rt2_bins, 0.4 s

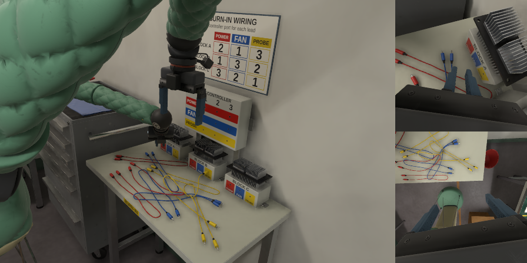R 530 -232 1220, 0 0 -100, 20 -98 0, 110. L 782 209 891, 32 47 -82, 83 -55 0, 20. Base. Camera 69 -782 1476, 64 66 -39, 74 -67 6

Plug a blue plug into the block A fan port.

0 128 129 128 128 128 128 0 126 164 106 128 127 163 208 128 128 128
